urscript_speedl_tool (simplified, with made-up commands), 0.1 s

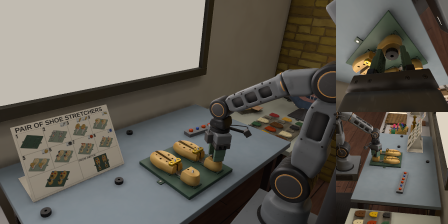R 205 521 836, 0 100 0, 20 0 -98, 38. Base. Camera 600, 2 40 92, 100 -5 0

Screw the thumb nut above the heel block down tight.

speedl(in_tool([0.000, 0.000, 0.000, 0.00, 0.00, -2.09]), a=5)
rq_move(152)
set_base([0.000, 0.000, 0.00])
